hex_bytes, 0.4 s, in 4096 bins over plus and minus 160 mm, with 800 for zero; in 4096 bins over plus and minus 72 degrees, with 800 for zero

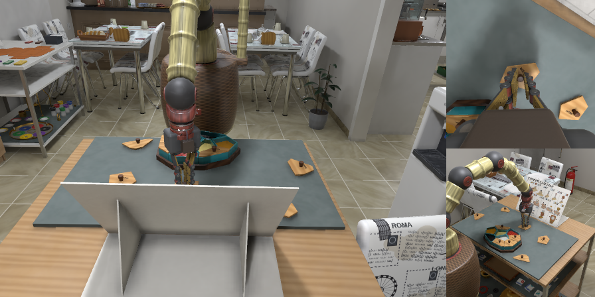R -101 555 785, 0 100 1, -88 0 -47, 13. Base. Camera 599, 1 48 87, 100 -3 0

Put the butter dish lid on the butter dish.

76277F5D08017FD927FFD800800800
